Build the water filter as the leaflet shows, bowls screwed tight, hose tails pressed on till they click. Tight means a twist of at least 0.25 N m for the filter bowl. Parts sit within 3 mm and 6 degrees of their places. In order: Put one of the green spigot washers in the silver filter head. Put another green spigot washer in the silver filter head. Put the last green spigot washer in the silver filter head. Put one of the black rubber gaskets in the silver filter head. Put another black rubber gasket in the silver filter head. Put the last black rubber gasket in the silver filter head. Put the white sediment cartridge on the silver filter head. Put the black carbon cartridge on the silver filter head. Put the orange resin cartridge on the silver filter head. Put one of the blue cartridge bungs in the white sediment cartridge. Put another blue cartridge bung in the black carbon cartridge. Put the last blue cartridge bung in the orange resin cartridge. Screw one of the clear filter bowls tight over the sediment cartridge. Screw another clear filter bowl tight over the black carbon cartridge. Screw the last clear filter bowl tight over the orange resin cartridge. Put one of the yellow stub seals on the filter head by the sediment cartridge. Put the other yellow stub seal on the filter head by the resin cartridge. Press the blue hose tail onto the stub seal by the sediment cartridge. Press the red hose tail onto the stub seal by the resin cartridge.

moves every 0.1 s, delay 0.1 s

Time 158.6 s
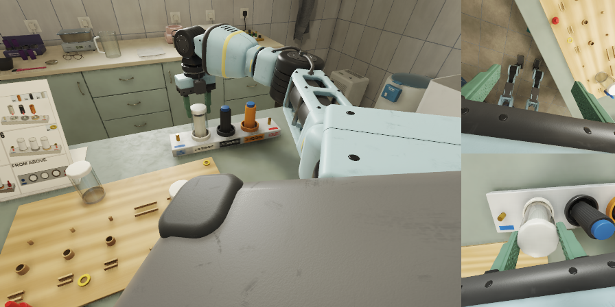C540 R472597416499600499591502541054e534550371 L425552266500600500533500594110e415530198 E430540

R499500501501518498500e498496500
R499500501501518498500
R499500501501519498500
R499500500500496500500
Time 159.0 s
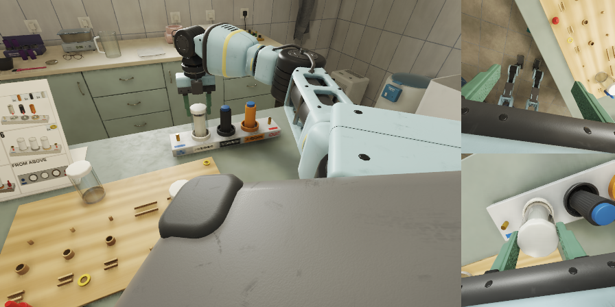C540 R472597416499600500599501517055e534549371 L425552266500600500533500594110e415530198 E430540

hold
hold
hold
hold
R500500499500497500514
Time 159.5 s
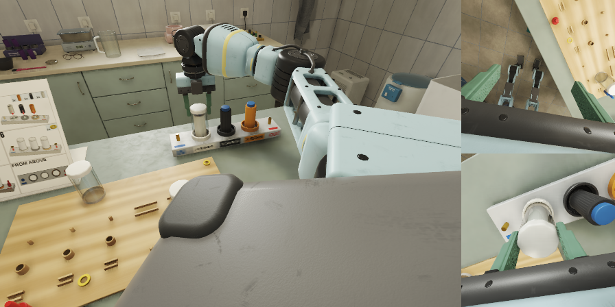C540 R472597416499600500598501521054e534549371 L425552266500600500533500594110e416530198 E430540

R500500499500497500511
hold
hold
hold
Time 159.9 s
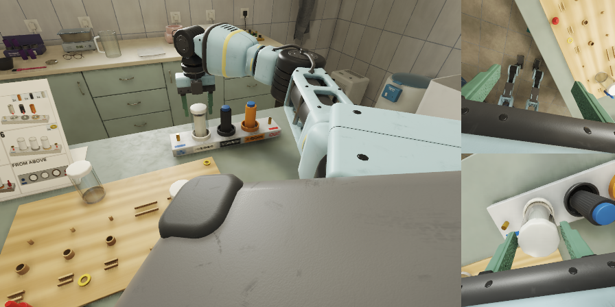C540 R472597416499600500597501523065e535549371 L425552266500600500533500594110e416530198 E430540

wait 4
R500501500
hold
hold
R500490500
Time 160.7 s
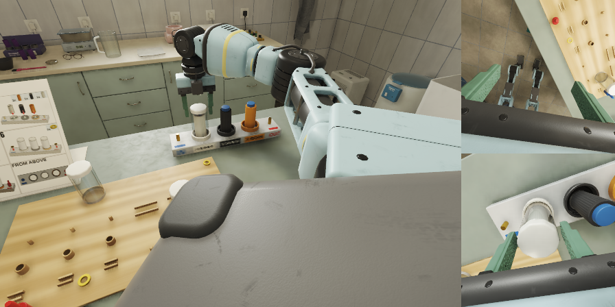C540 R472597416499600500597501523065e535549371 L425552266500600500533500594110e416530198 E430540

R498479499
R489472491500498501500
R480471482500495500500
R474479476500489500500
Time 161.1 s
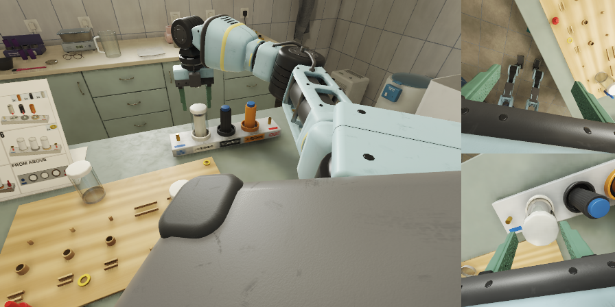C540 R469588413498600499597502526065e532547371 L425552266500600500533500594110e416530198 E430540

R470490473500484500508
R470496472499482499500
R469498472499482500500e481495499
R469500472500482500500
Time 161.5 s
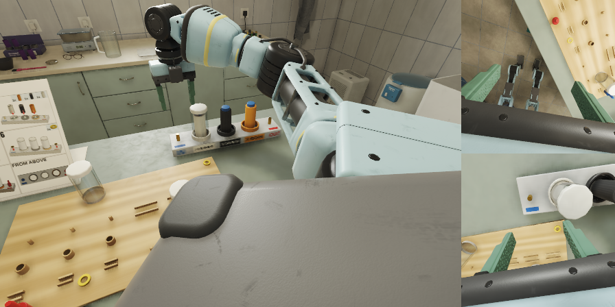C540 R457583401499600499588501548073e524545370 L425552266500600500533500594110e416530198 E430540

R470500472500482500500
R470500472500482500500
R470501473500482500500
R470503473500482500500
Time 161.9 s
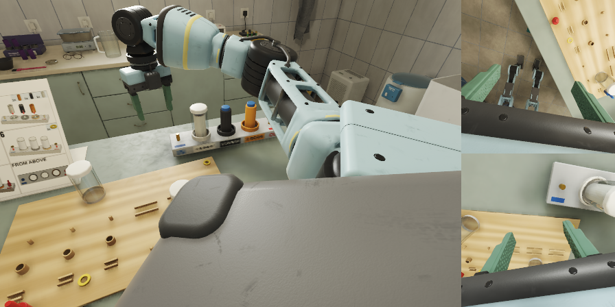C540 R444583388500600499571501570073e515545369 L426551266500600500533500594110e416530198 E430540

R470503472500482500500
R470503472499482500500
R470503472499482500500
R470504472500482500500e474497490
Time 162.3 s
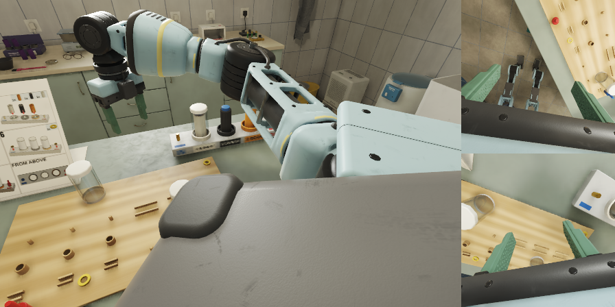C540 R430585376500600499549501587073e503545365 L426551266500600500533500594110e416530198 E430540

R470505472500482500500
R470505472500482501500
R470507472500482501500
R470507472500484500500
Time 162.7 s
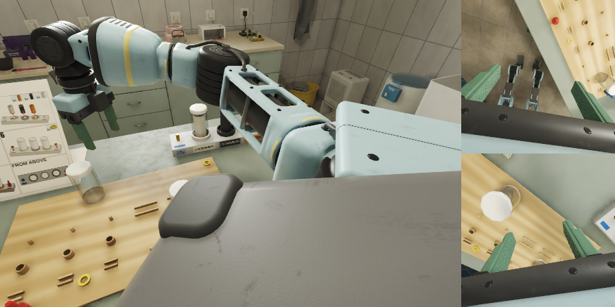C540 R417587363500600499522501597073e491545360 L425552266500600500533500594110e416530198 E430540

R471509473500486500500
R478511481500492500500
R488511489500497500500
R496507496
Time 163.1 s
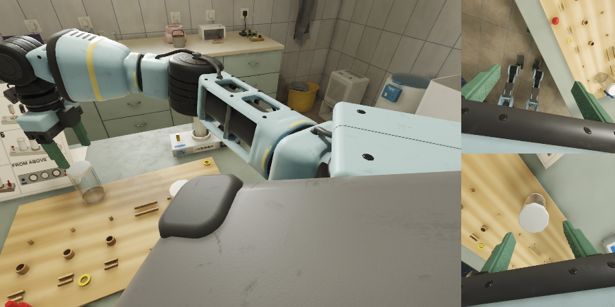C540 R406591353501600500506500600073e482547354 L425552266500600500533500594110e416530198 E430540

R499503499
R500500500
hold
R500501500
